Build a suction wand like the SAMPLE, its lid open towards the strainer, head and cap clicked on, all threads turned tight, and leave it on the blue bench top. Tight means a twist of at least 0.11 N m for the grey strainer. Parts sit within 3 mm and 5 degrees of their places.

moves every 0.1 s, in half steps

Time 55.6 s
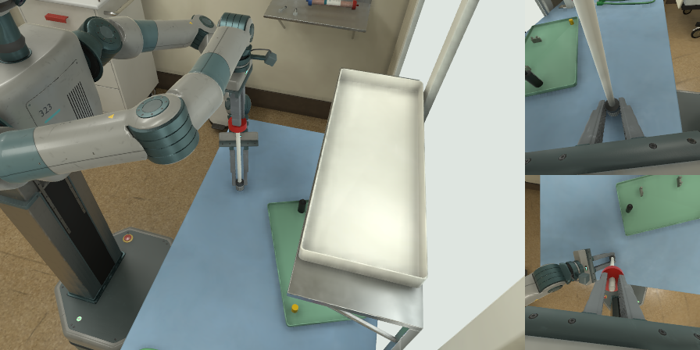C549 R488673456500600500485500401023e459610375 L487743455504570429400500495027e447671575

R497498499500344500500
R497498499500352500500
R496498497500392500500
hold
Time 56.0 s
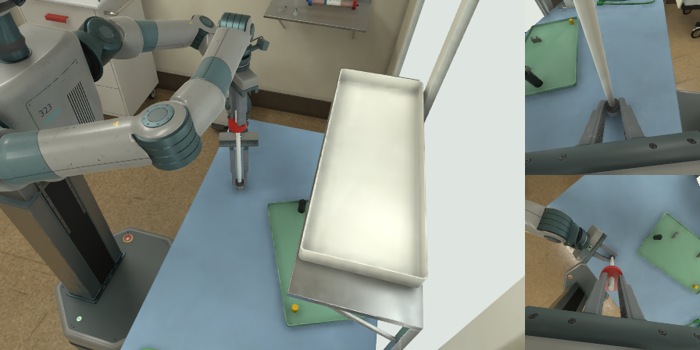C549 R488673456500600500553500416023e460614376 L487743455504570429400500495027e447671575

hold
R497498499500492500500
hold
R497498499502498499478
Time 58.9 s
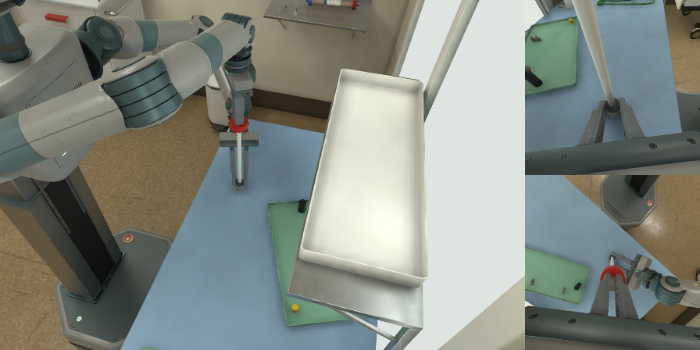C549 R488673456499600501481499598011e452591379 L487743455503570429400499495027e447671575

R497496499500654500500
R499496498500654500500
R499496498500656500500
R499496498500648500500
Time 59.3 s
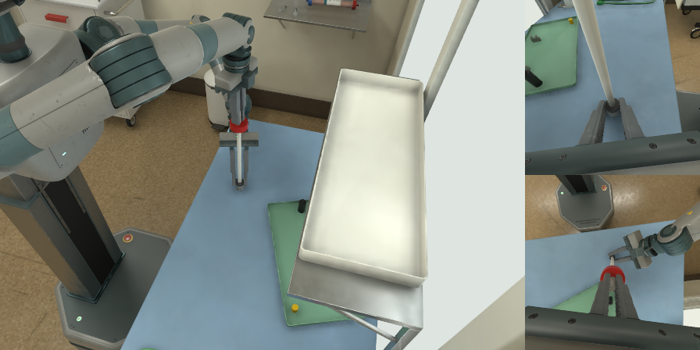C549 R488673456500600501551500586011e449584382 L487743455503571429400500495027e448671574

R499496498500610500500
hold
hold
R499496498
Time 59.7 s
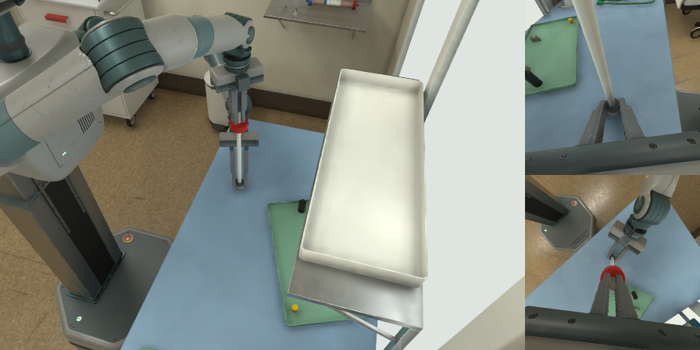C549 R488673456500600501590500544011e446580385 L487743455503571429400500495027e448671574

hold
hold
R497496499501500497511
hold
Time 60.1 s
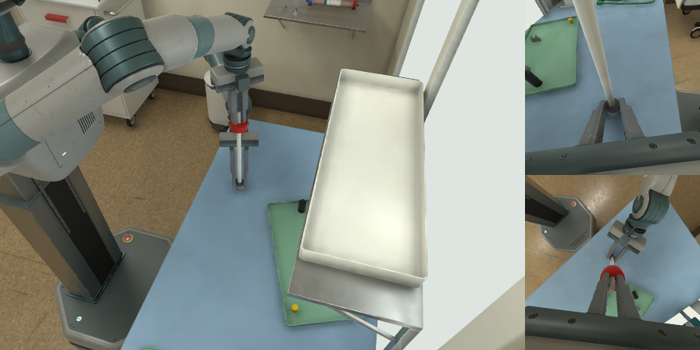C549 R488673456500600501590500543022e446580385 L487743455503571429400500495027e448671574

hold
hold
R496498497500492500500
R496500497500454500500
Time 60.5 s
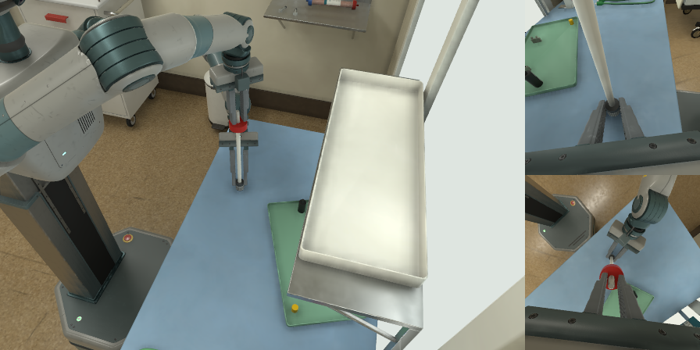C549 R488673456500600501589499545022e446579385 L487743455504570429400500495027e447671575

R497500499500408500500
R497500499500372500500
R497500499500354500500
R497498499502348499500e526550481
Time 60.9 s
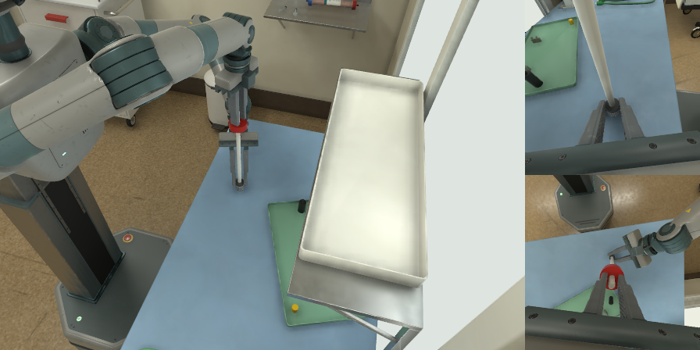C549 R488673456500600501544500590022e449585382 L487743455504570429400500495027e447671575

R496498497501346497500
R496498497501346497500
R496498497501346497500
R497498499502346499500
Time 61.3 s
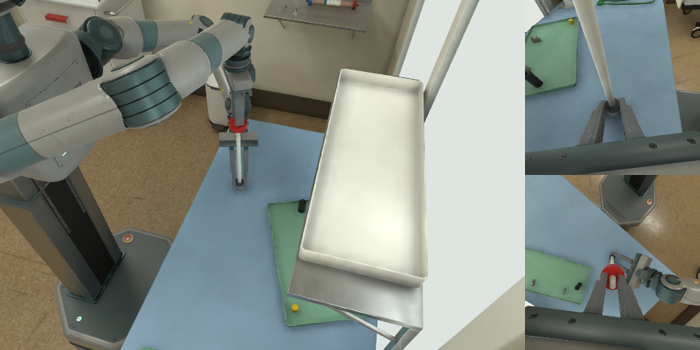C549 R488673456500600501463499593022e453592378 L487743455504570429400500495027e447671575

R497498499500346500500
R496498497500346500500
R496498497499346498500
R498498496501346497500
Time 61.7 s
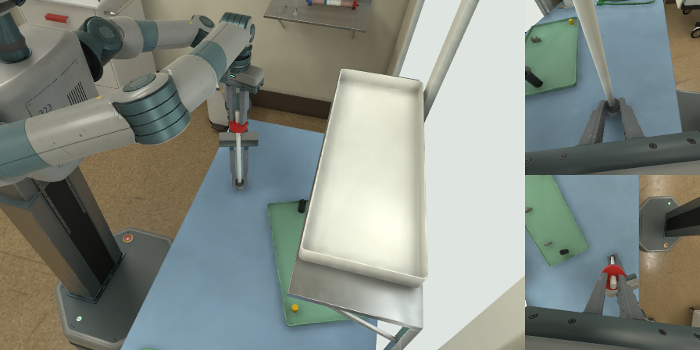C549 R488673456499600500406499535022e456599377 L487743455504570429400500495027e447671575

R497500499502346499500e513538498
R497498499502344499500
R497500499500344500500
R497498499499344498500
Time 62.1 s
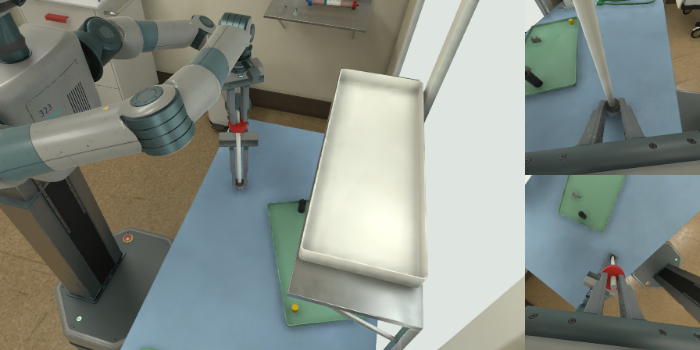C549 R488673456499600500411500454022e458605376 L487743455504570429400500495027e447671575

R496500497499346498500
R496498497501346497500
R496498497500346500500
R499498498500346500500
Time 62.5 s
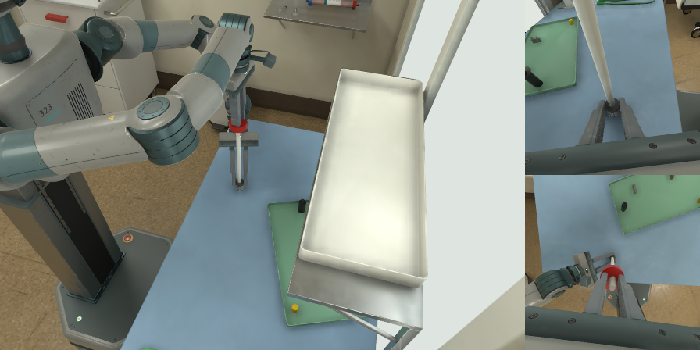C549 R488673456500600500475500403022e459610375 L487743455504570429400500495027e447671575

R497498499500346500500
R497498499501346497500e506522504
R496498497501352497500
R496498497501392497500
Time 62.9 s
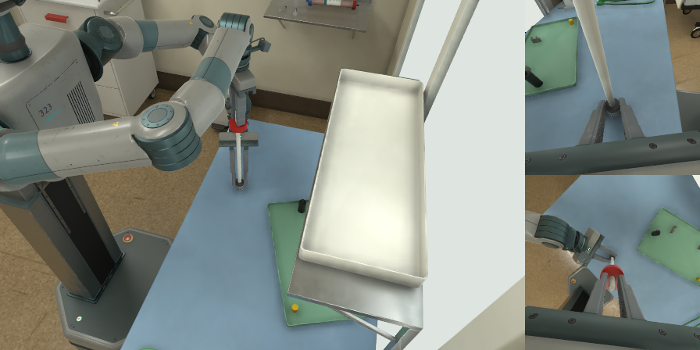C549 R488673456500600500545500411022e460614375 L487743455504570429400500495027e447671575

R496498497500436500500
R497498499
hold
hold
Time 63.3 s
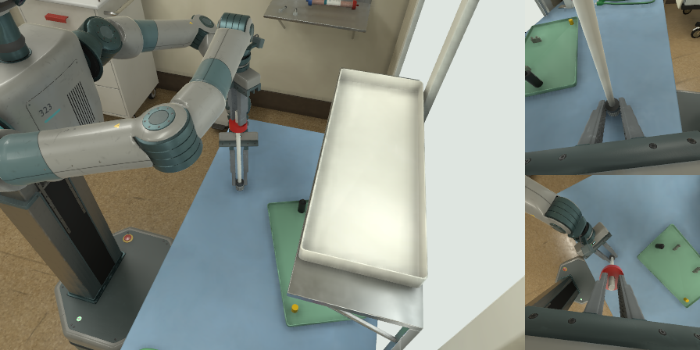C549 R488673456500600500568500427022e460615375 L487743455504570429400500495027e447671575

R497498499500500500478
hold
hold
hold
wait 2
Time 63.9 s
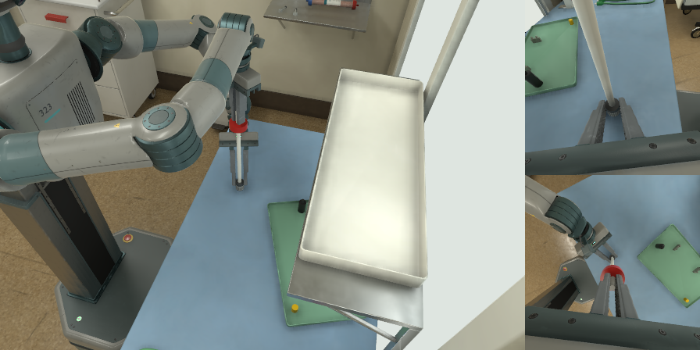C549 R488673456500600500568500427011e460615375 L487743455504570429400500495027e447671575

R496498497500546500500
R496498497500594500500
R496498497500634500500
R496498497498648501500
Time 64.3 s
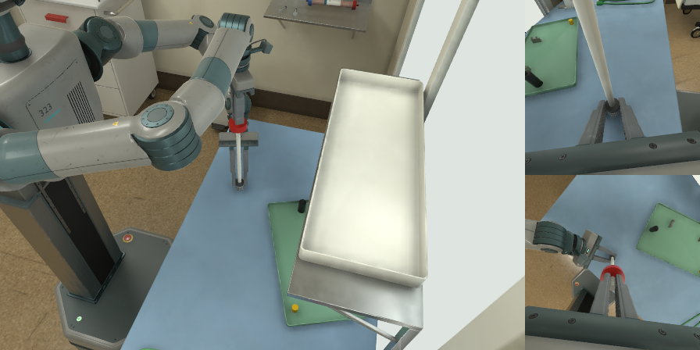C549 R488673456500600500528500404011e460613375 L487743455504570429400501495027e447671575

R499498498498652501500
R497498499498654501500e493472508
R497498499498654501500
R496498497500654500500
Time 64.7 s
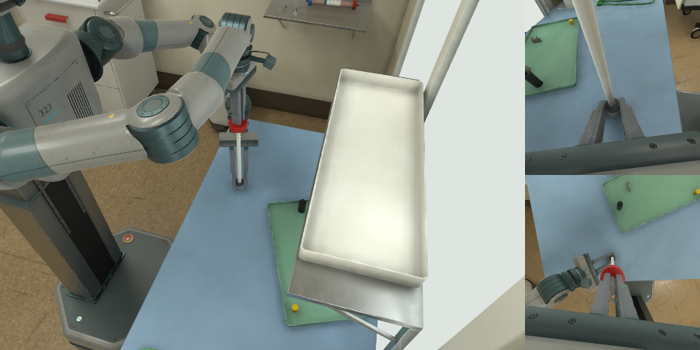C549 R488673456500600500448500415011e459609375 L487743455504570429400500495027e447671575

R496498497500656500500
R496498497500656500500
R497498499500656500500
R497498499500654500500
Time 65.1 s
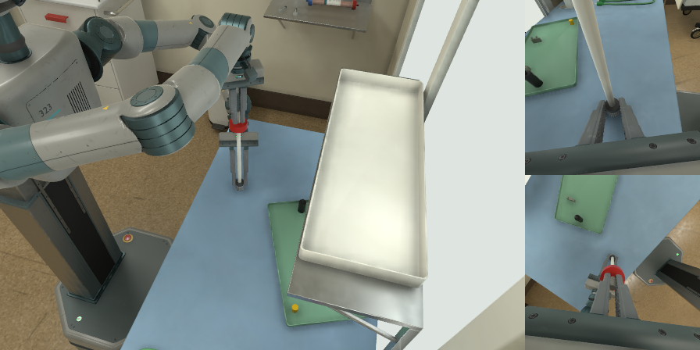C549 R488673455500600500404500472011e458605376 L487743455504570429400500495027e447671575

R498498501500654500500e489466510
R497498499500654500500
R497498499500656500500
R497498499500656500500
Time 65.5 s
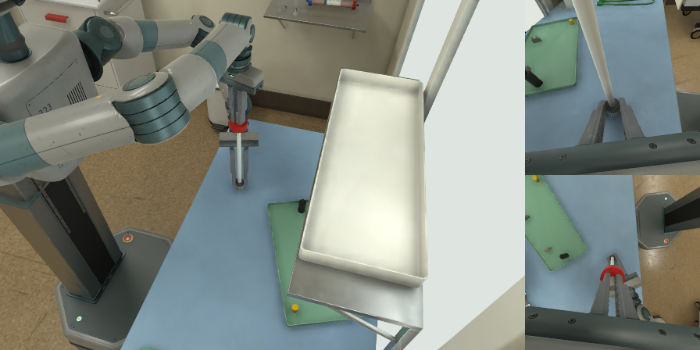C549 R488673456499600500420499561011e456599377 L487743455503570429400500495027e447671575

R497498499500654500500e483458515
R498498501500654500500
R498498501500654500500
R497496499500656500500
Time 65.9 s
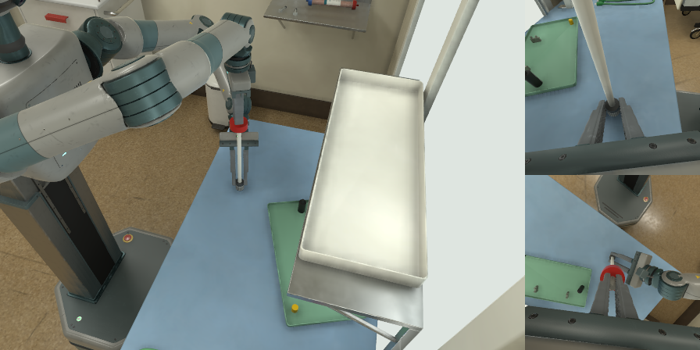C549 R488673456499600501491499600011e453592379 L487743455503570429400500495027e447671575

R499496498500656500500
R499496498500656500500
R499496498500656500500
R497496499500648500500 L499500498502500499500
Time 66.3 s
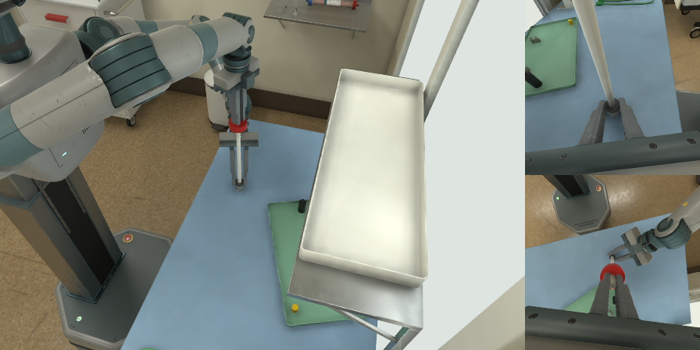C549 R488673456500600500568500574011e449585382 L487743455503570429400500496027e447671575

R497496499502610499500
R497496499502564499500
R497496499502528499500
R499496498
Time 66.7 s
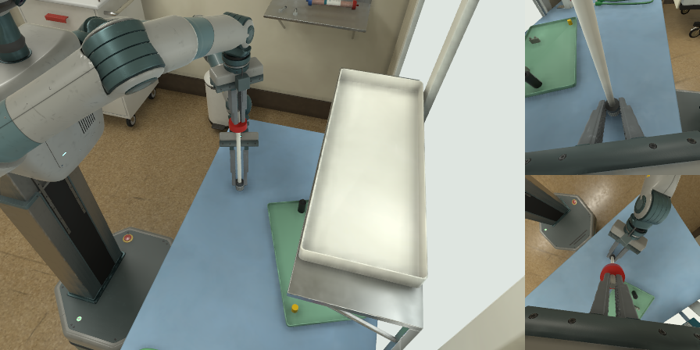C549 R488673456500600500590500544011e446581385 L487743455503570429400500496027e448671575

hold
hold
L497500499500498500515
hold
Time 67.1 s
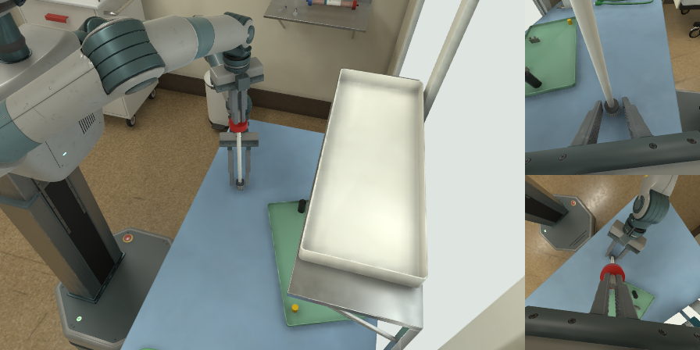C549 R488673456500600500590500543011e446580385 L487743455503570429400500496041e448671574

L499498498
hold
R496498497500498500500 L499494498
R497498499500490500500 L498482496495500498500
R497498499500482500500 L498468496487500500500
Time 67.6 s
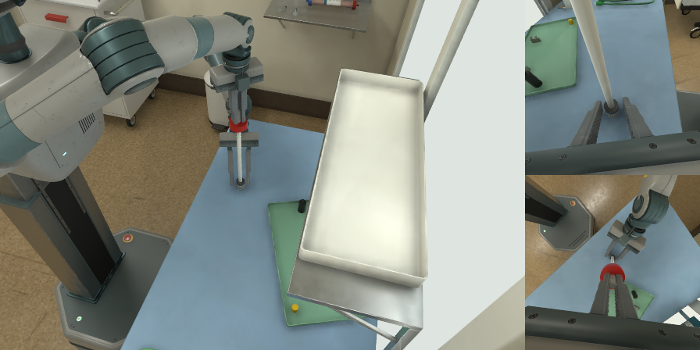C549 R488673456500600501590499544011e446580384 L487743454503570429400500496042e447671575

R497498499500470500500 L497448495475502499500
R496498497500460500500 L497432493467502500500
R495500498500452500500 L497422493462502499500
R495498498500448500500 L498414492460502499500
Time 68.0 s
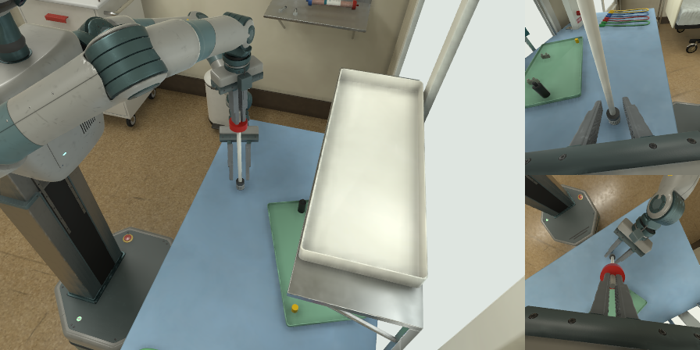C549 R488673456500600501582500557011e447582383 L487735454503561421400500497042e444669578

R495498498500448500500 L499414494460502499500
R497498499502448499500 L501412493460502499500
R497498499502448499500 L499412494460502499500
R497498499502448499500 L498412492457502498500
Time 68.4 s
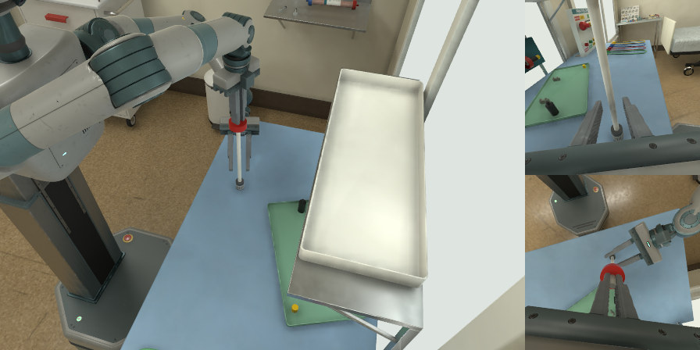C549 R488673456500600501560499580011e449585381 L487721453502540408400499498042e438670581

R496498497500448500500 L499412494457502498500
R496498497500448500500 L497412495457502498500e471534500
R496498497500448500500 L498410496458502500500
R497498499500450500500 L498412496460502499500
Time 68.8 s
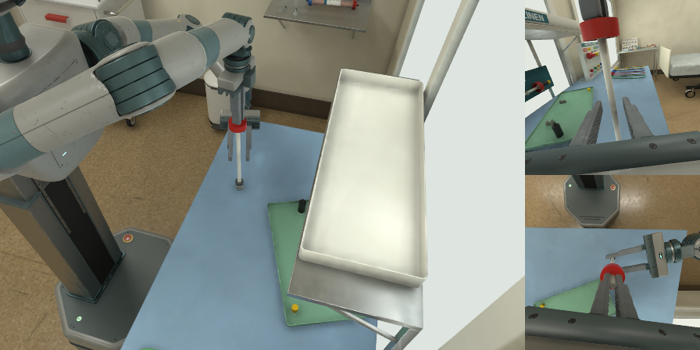C549 R488673456499600501535499594011e451588380 L488707452501519402400500499042e434674582

R497498499500456500500 L498424496465500501500
R496498497500466500500 L499440498471500500500
R496498497500478500500 L497460499480500501500
hold
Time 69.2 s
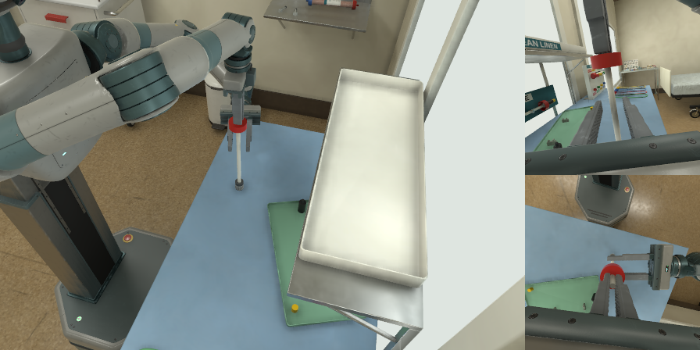C549 R488673456499600501516500599011e452590379 L488698452500504400400499500042e431679581

hold
hold
hold
hold
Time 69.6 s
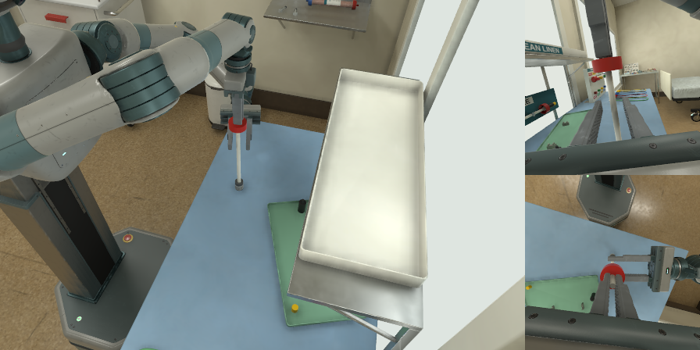C549 R488673456499600501513499599011e452590379 L488696452500500400400499500042e430680581

L496498497500500500460
L496498497500500500460
L496498497500500500463
hold
hold
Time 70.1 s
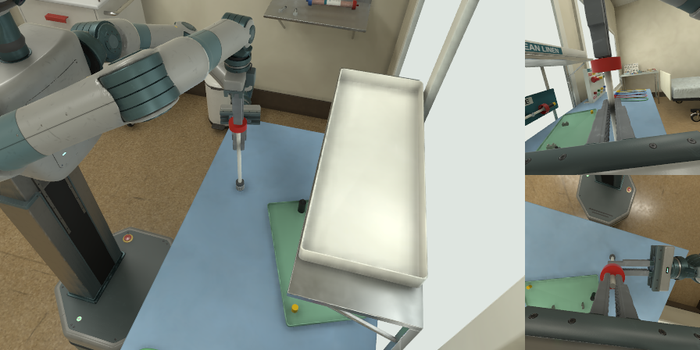C549 R488673456500600501513500599011e452590379 L488696452500500400400499500011e430680581

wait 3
R496498500500500500534
hold
L497498499
hold
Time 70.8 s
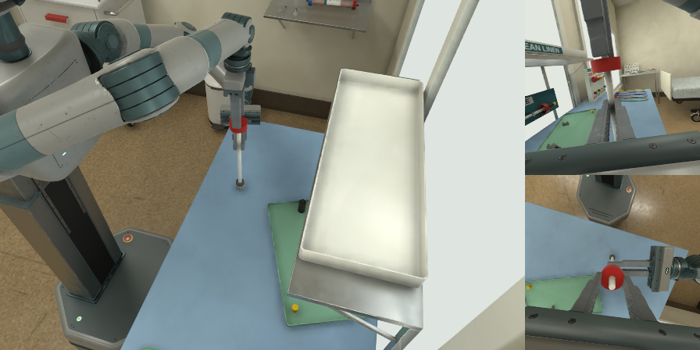C549 R488673456500600500513500599044e452590379 L488696452500500400400499500011e430680581

R496498497502474499500
R496498497502430499500
R496498497502388499500e514534489
R498498496500362500500
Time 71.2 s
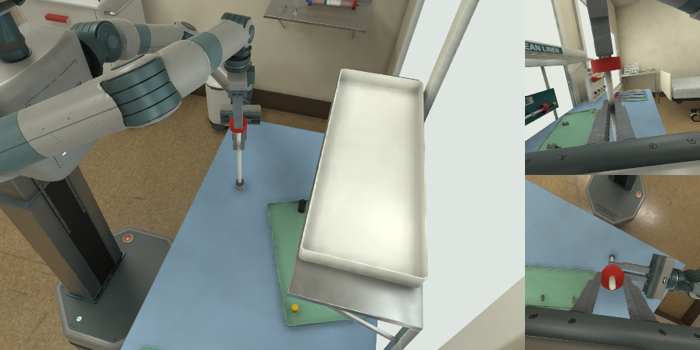C549 R487673456499600501485499599045e453592378 L488696452500500400400499500011e430680581

R497496499502352499500
R496498497502348499500
R496498497502348499500
R496498497501346497500
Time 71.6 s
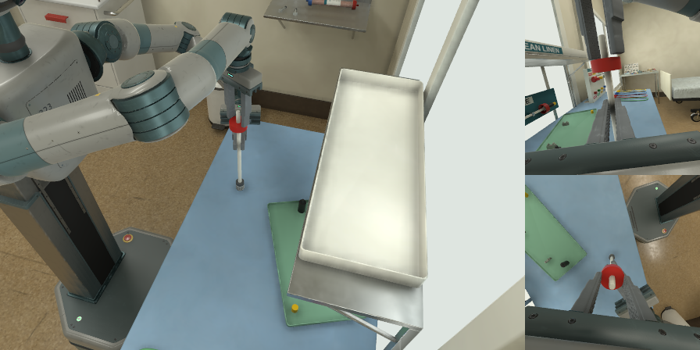C549 R488673456499600501425499566045e456599376 L488696452500500400400499500011e430680581

R496486497501366497500
R497466499499402498500
R497440495499434498500
R497414490497450499500
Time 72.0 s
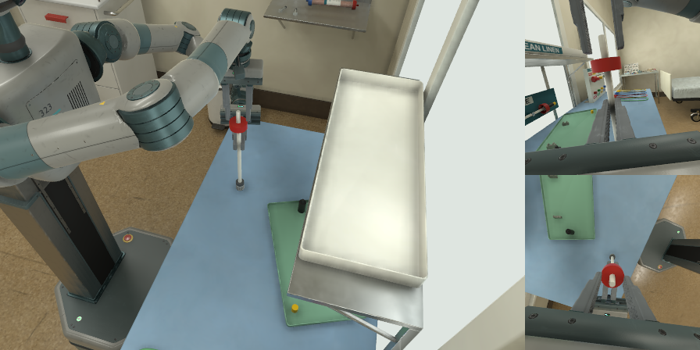C549 R488671456499600500400499504045e457602376 L488696452500500400400499500011e430680581

R498414468497454499500
R499436434495452498500
R501470400492452497500e490488429
R503498377489452496500e491498411
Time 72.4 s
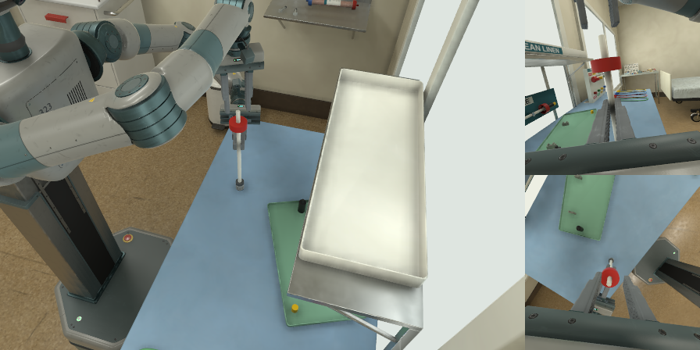C549 R488659448501600498403500474045e455597371 L488696453500500400400499500011e430680581

R507522368488452494500e491510402
R511544370488452493500e492524400
R513564374489454490500e492536400
R515576379489454490500
